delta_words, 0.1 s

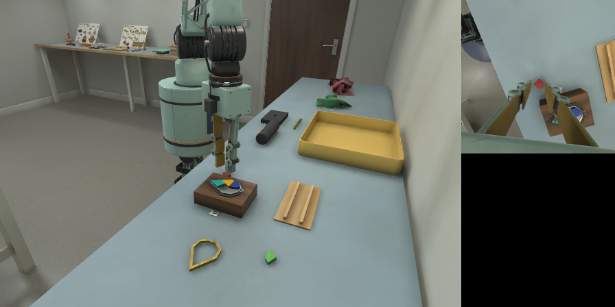R -10 411 739, 0 100 0, 63 0 -78, 41. Camera 462, 1 46 89, 100 -2 0

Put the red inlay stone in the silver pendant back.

R down 11 near 1
